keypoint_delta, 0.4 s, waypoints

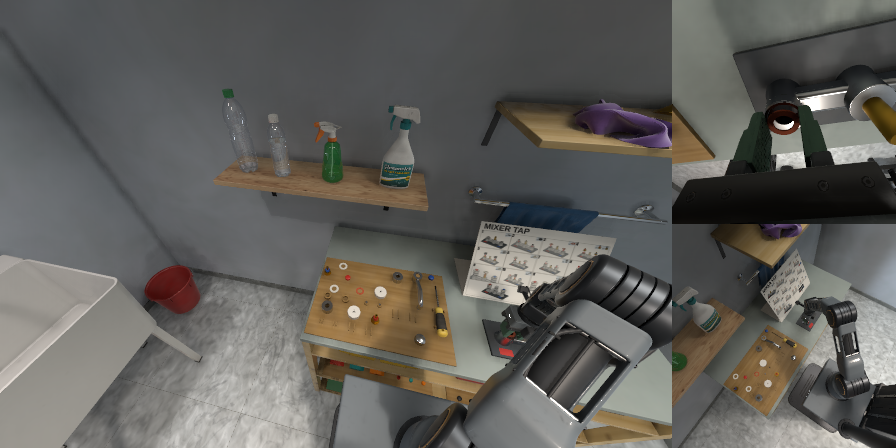R 560 733 295, -1 100 0, 98 1 -21, 31. Base. Camera 808, 0 68 74, 100 0 0

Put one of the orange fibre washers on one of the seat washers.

R500505500506501499494501501 B500500500
